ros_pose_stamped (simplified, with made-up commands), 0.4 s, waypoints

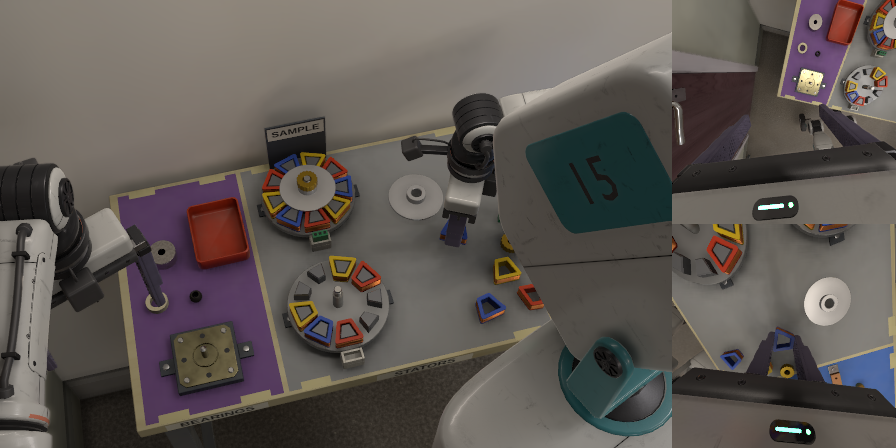R 444 -191 50, 1 0 -100, 66 -76 0, 34. L 480 339 284, 0 0 -100, 0 -100 0, 128. Camera -10 344 1140, 44 -30 -85, -57 -82 -1
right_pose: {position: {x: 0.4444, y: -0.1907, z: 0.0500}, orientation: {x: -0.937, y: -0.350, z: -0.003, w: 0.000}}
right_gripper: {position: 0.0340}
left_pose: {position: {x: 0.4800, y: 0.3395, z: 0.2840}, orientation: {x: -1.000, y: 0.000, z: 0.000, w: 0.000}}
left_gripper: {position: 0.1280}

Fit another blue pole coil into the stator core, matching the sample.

right_pose: {position: {x: 0.4663, y: -0.1186, z: 0.1135}, orientation: {x: -1.000, y: 0.022, z: 0.001, w: 0.001}}
right_gripper: {position: 0.0271}
left_pose: {position: {x: 0.4802, y: 0.3398, z: 0.2836}, orientation: {x: -1.000, y: -0.003, z: 0.000, w: 0.000}}
